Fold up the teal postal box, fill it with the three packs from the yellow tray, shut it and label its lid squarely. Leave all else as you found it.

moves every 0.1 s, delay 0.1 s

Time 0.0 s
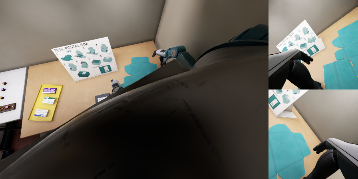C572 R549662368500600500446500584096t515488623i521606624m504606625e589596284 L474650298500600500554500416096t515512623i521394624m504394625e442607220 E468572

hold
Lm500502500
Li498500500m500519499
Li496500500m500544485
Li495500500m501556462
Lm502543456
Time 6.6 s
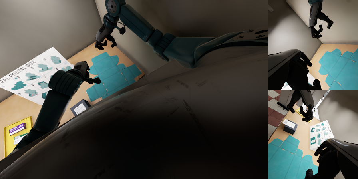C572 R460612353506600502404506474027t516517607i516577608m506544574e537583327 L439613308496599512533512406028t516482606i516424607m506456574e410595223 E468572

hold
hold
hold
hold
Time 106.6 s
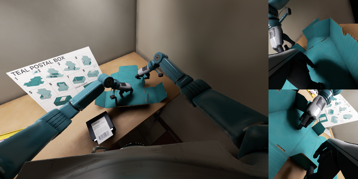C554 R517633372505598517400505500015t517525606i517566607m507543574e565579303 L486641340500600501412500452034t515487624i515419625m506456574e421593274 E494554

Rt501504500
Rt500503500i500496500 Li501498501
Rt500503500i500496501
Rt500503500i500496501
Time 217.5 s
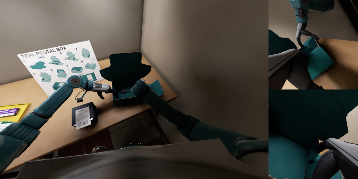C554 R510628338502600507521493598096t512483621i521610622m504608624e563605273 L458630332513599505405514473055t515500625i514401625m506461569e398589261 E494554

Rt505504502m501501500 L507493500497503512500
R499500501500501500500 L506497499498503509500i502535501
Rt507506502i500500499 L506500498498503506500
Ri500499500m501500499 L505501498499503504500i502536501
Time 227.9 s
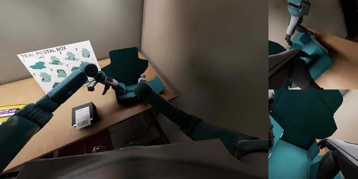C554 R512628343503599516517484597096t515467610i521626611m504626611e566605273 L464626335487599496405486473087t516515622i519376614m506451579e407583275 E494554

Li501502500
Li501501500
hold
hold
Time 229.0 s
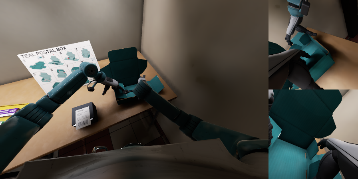C554 R512628343503599516517484597096t515467610i521626611m504626611e566605273 L464626335486599496405486473084t516515622i520382618m506451579e407583275 E494554

Rt500499500 Li500505502
hold
hold
hold
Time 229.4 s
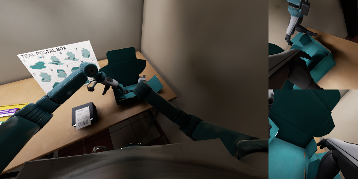C554 R512628343503599516517484597096t515467610i521626611m504626611e566605273 L464626335486599496405486473082t516515622i519386619m506451579e407583275 E494554

Rt500501500 L501500501500499500500t500492503i496527508m500506496
L503501501501498499500t500486503i496529507
L503501501501498498500t499485502i496527504
L502503501500500498500t499487501i499512500
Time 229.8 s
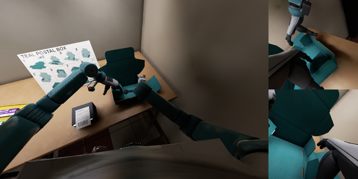C554 R512628344503599516517484597096t515467610i521626611m504626611e566605274 L465626335488599497405488471056t515505624i515412626m506456575e407584275 E494554

L502503501500500498500i500509499
L502502501501500497500i500511500
L502502501501500497500t500499498i500512500
L501502502501500498500t500494499i500506500
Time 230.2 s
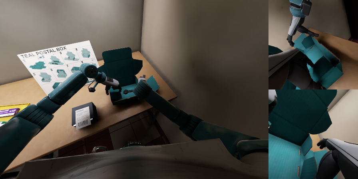C554 R512628344503599516517484597096t515467610i521626611m504626611e566605274 L466627336492600498405492471041t515496625i515423625m506457574e407585274 E494554

L502502502501500498500t500492499i500505500
L502502502501500497500t500494500i501508499m500500499
L502502501501500497500t501479499i503524494m500500497
L502503501501500497500t502464495i505536487
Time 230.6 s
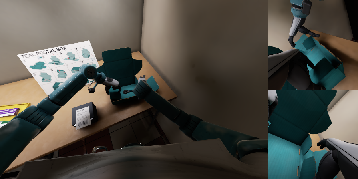C554 R512628344503599516517484597096t515467610i521626611m504626611e566605274 L467628336496600499405496470036t515494624i516429625m506457573e407586273 E494554

L503503501t503459492i505535485m500500497
L503505501500500498500t503457490i505532486m500500497
L503506501500500498500t503462492i504525490m500500497
L503508501500501498500t502468494i502518494m500500497
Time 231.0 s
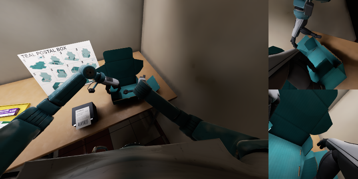C554 R512628344503599516517484597096t515467610i521626611m504626611e566605274 L468627337501600501405502470026t515490625i517442622m506457569e407586273 E494554

R500500501 L503509501500501499500t502474495i502513496m500500497
L503509501500500499500t502479497i502508498
L503510501500500499500t502485499i501503500m500499498
L503510501500500499500t501490499i500498501m500499499
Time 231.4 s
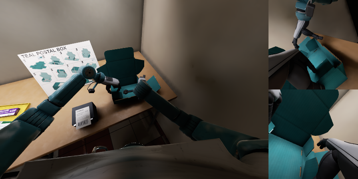C554 R512628344503599516517484597096t515467610i521626611m504626611e566605274 L469627338505600502405505470026t515491625i517443622m506457566e407587272 E494554

L504510501500501498500t500494500i498494503m500499501
L504510501500501498500m500500502
L504509501501500498500i499496502m500500503
L504507501501500498500m500500503
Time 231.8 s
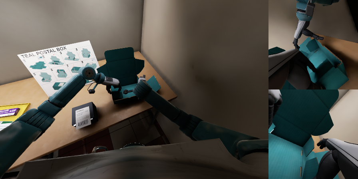C554 R512628344503599516517484597096t515467610i521626611m504626611e566605274 L470628339508600503405509471033t515494624i515436625m506456567e408588272 E494554

hold
Lm500500502
hold
hold
R500500502500497500500t500496496i500504496m500504496
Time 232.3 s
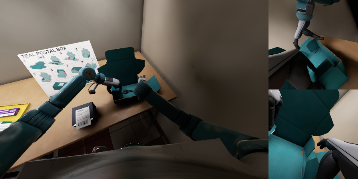C554 R512628344503599516517484597096t515467610i521626611m504626611e566605274 L471628339509599503405510471033t515494624i516436625m506456570e408588271 E494554

R500499504500495500500
R500499506499493500500i500503497m500504497
R499500506499492500500t500499499
R499502506499493500500
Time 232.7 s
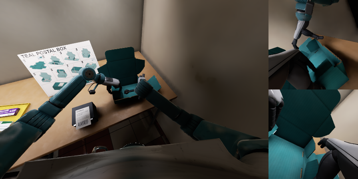C554 R512627345502599515507484599096t515464606i521630607m504631608e568604275 L471628339509599503405510471033t515494624i516436625m506456570e408588271 E494554

R500503505499494501500
R500502503499496501500
hold
hold
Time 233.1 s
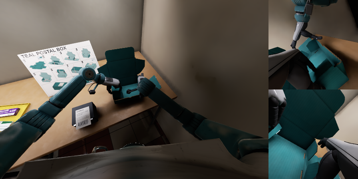C554 R511628346500599514502486599096t515463606i521630607m504631608e570603276 L471628339509599503405510471033t515494624i516436625m506456570e408588271 E494554

hold
hold
R501501501
R501502501
R501502502
hold
Rt500501501
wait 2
R500502501
R499503500499500500500
R499504500498500500500
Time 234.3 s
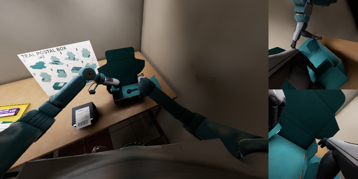C554 R511628346500599513502487599096t515464606i521630607m504631608e570603276 L471628339509599504405510471033t515494624i516436625m506456570e408588271 E494554

R500504501498500500500
R500504501498500500500
R500504501498500500500
R500504501498500500500
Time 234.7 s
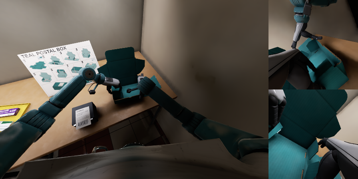C554 R511629346500599510502490599096t515464606i521631606m504631608e569603277 L471628339509599504405510471033t515494624i516436625m506456570e408588272 E494554

R500505501498500500500
hold
Ri501497502
hold
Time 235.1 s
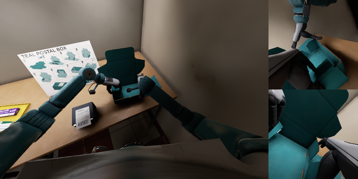C554 R511629347500600509502491600096t515464606i521632605m504631608e569603277 L471628339509599504405510471033t515494624i516436625m506456570e408588272 E494554

hold
R500505500i501497503 L500504499t501496500i500501500
Ri501496503 L499504499t500501500i500501500
L498503499i500499500
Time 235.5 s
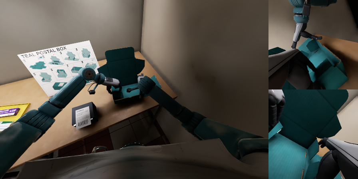C554 R511629346499600510502490600096t515464606i521631606m504631608e569603277 L470628339510599504405510471033t515494624i515435625m506456570e408588271 E494554

R500506500i501496503 L497502498t500502500
R500506500498500499500t501500500 L497502498500500501500t500501500
Ri501496503 L498501499t500499500
Ri501495504 Lt500498500
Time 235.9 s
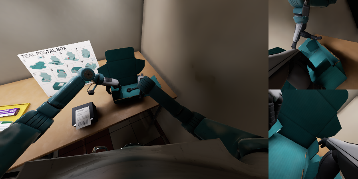C554 R511629346500600510502491600096t515464606i521631606m504631608e569603277 L469628338509600504405510471036t515495624i515433625m506456570e407588271 E494554

Lt500496500
Lt500496500i501503499
Ri501494504 Lt500495500
Rt500503503i500494505m500497503 Lt500496500
Rt500509507i500490508m500491507 L501500501t500496500i501504499
R500505499t500512510i500493505m500496503 L502499501t500496500
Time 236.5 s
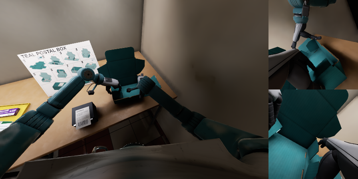C554 R511629347500600510502490599096t515464607i521631607m504629609e569603277 L469628338509600504405510471032t515491624i516432625m506456570e407588271 E494554

Rt500516510i500487507m500494502 L502498501t500495500
R500506500t501524512i499480510m500492502 L502498501t500494500i500504500
R500505499t501517508i499484509m500494502
Rt500507503i500488507m500499501 Lt500493500
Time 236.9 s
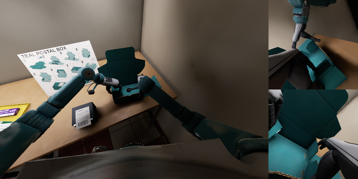C554 R511628347500599511502489599096t515482618i521626610m504620614e569603277 L470627338509600504405509471031t515491624i516434625m506456570e407588271 E494554

R501506499t500501500i500492504m500501500
Rt500501500i501493504m500500501 Lt500494500
Rt500504502i501491505m500497502 Lt500494500
Rt500507502i501489506m500495503 Lt500493500i499501500
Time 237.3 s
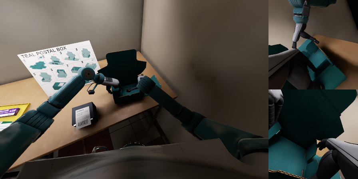C554 R511628347500599511502489599096t515487621i520620614m504620615e569603277 L470627338509600504405509471028t515489625i516436625m506456570e407588271 E494554

Rt500509502i501487506m500494503
Ri501487506m500495503 Li499500500
Rt501507502i501488506m500496503 Li500500499
Rt501503501
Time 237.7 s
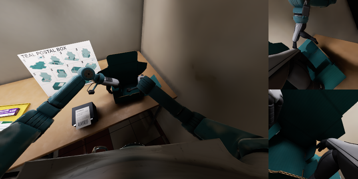C554 R511627347500599512502488599096t515495623i520615617m504613619e569603277 L470627338509600504405509471027t515487625i515435625m506456570e407588271 E494554

Rt501497499i501493503m500500501
Rt500495498i501493503m500500501
Rt500493498i501495503m500500501
Rt500491498i501500501m500504499 Lt499496499
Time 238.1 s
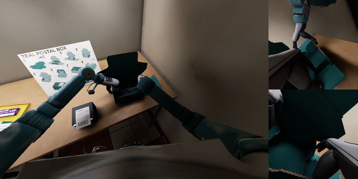C554 R511627347500599512502488599096t515492622i520614618m504612620e569603277 L470627338509600504405509471026t515487625i515435624m506456570e407588271 E494554

Rt500489496i501501500m500505498 Li500500501
Rt500490496m500505498
Rt500490496i502498501m500501500 Lt500498499
Rt497493497i502499500m500503499 Lt500498500
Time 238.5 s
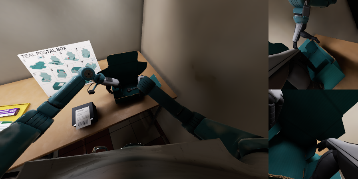C554 R511628347500599511502489599096t515479618i520619616m504617618e569603277 L470627338509600504405509471026t515486624i515434625m506456570e407588271 E494554

Rt498496498m500502499 Lt500499500
Rt501498499i502498501 Li501500499
Lt500499500
Lt500499500
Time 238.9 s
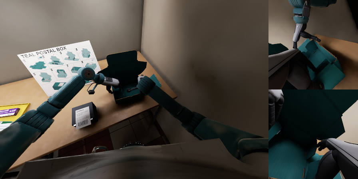C554 R511628347500599511502489599096t514475616i521621615m504619618e569603277 L470627338509600504405509471026t515486624i516434625m506456570e407588271 E494554

Ri502495503
Ri502494503 Lt499500500
Ri502493504 Li499500500
hold
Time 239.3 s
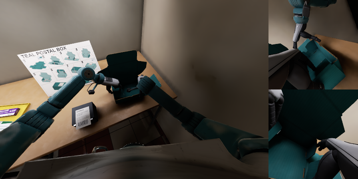C554 R511628347500599511502489599096t515475616i522621615m504619618e569603277 L470627338509600504405509471027t515487624i516434624m506456570e407588271 E494554

Ri501493504 Lt500499500
hold
Ri500493503
R500506499 Li500500501
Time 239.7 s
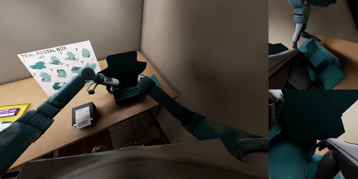C554 R511628347500599511502489599096t515475616i522619616m504619618e569603277 L470627338509600504405509471028t514487624i515434624m506456570e407588271 E494554

hold
Lt501500501i500501501
Li500501500
hold
Lt500497500i499500500m500500503
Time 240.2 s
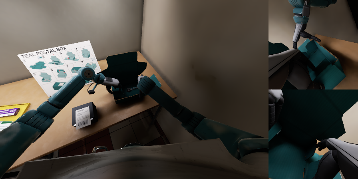C554 R511628347500599511502489599096t515475616i521618616m504619618e569603277 L470627338509600504405509471028t515488625i516434625m506456570e407588271 E494554

L499502501t500490499i500506499
L498502500m500500502
L498502500t500490498i501508498m500500499
Ri501495503 Lt500490499i501509498
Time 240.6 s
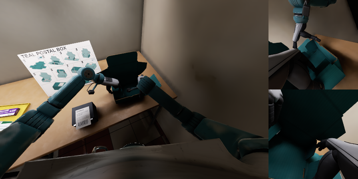C554 R511628347500599511502489599096t515475616i521618616m504619618e569603277 L469627338509600504405509471024t515485625i515436625m506456573e407588271 E494554

R500500501500500500500 L500500501m500500498
hold
Ri500496502
hold
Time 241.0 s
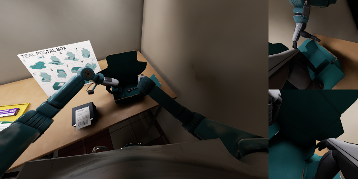C554 R511627347500599512502488599096t515475616i522616618m504619618e569603276 L469627338509600504405510471023t515484625i515437625m506456571e407588270 E494554

Ri499498501
hold
hold
Ri500499500 L500502501500500500500
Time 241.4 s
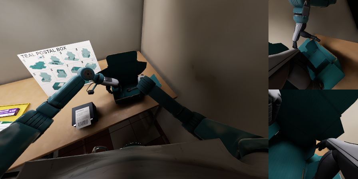C554 R511627347500599512502488599096t515475616i521617618m504619618e569603276 L469627338509600504405510471023t515484625i515437625m506456571e407588271 E494554

L498503500
Ri500499500 L496504499
Ri500499500 L494506499499499500500t500493499i501506498
L493507498
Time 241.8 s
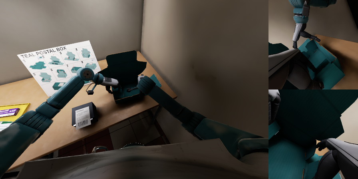C554 R511627347500599512502488599096t515475616i521618617m504619618e569603276 L469627338510599504405511470021t515482625i515435625m506456571e406588270 E494554

L492508498
L491509498
L492510498t500496500i501510498
L492510498
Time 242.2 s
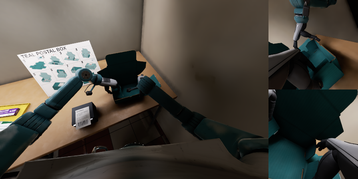C554 R511627347500599512502488599096t515475616i521618616m504619618e569603277 L467628338511599504405512470021t514481624i515434625m506456571e405588269 E494554

L494510498
Li502511498
hold
R499502500
Ri500498502
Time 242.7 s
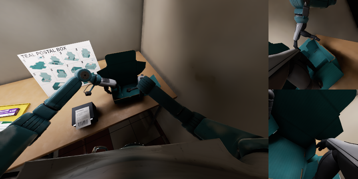C554 R511628347500599512502488599096t515475616i521618616m504619618e569603277 L466628337511599504405512470020t514479624i515432626m506456571e404588269 E494554

hold
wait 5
Ri500496501 Lt501498499
hold
hold
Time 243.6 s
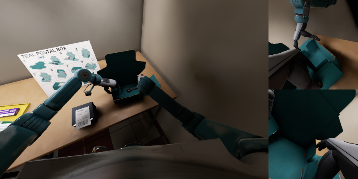C554 R511627347500599512502488599096t515475616i521618616m504619618e569603276 L466628337511599504405512470020t515479624i515432626m506456571e404588268 E494554

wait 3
Ri500497502
hold
hold
L497508499499499502500t500499500i501506499
L499505500t500501500i500501500
L500503501i500499500
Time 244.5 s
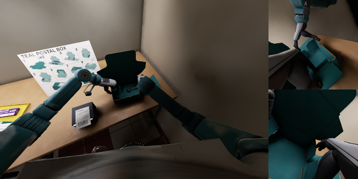C554 R511627347500599512502488599096t515475616i521618616m504619618e569603276 L467628337511599504406512469021t514481624i515432626m506456571e404588268 E494554

L501501502t500502500i500498500
L501501501499499501500t500502500i500497500
L501501501t500503500i500496500
hold
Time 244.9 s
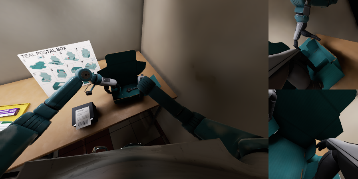C554 R511627347500599512502488599096t515475616i521618617m504619618e569603276 L467627338510599503406511469025t514483624i515430626m506456571e405588269 E494554

Lt500501500i500498500
hold
Lt500498500
Rt500502501i500495503m500497502 Lt500496500
R500502501t500505503i500494504m500495504
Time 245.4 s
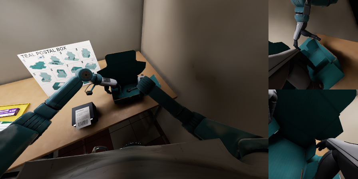C554 R511627347500599512502488599096t515475616i521618617m504618618e569603276 L467628338510599503406510468026t514482624i515428626m506456571e405588269 E494554

R500501502t500505503
R500501503i500493504m500495503 Lt500497500
R500501503t500512504i500490504m500496500 Lt500497500
R500501503t501526506i500481505m500491500 Lt500496500
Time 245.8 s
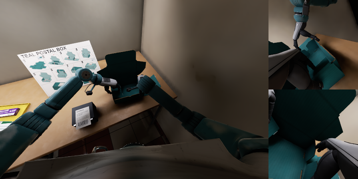C554 R511627348500599512502488599096t515480619i521614620m504612622e569603277 L467628338510599503406510468025t515481624i515427626m506456571e405588269 E494554

Rt501537506i500474506m500489501
Lt500496499
Rt501524501i500480504m500493502 Li499501500
Rt500479498i500513499m500504503 Lt500499499
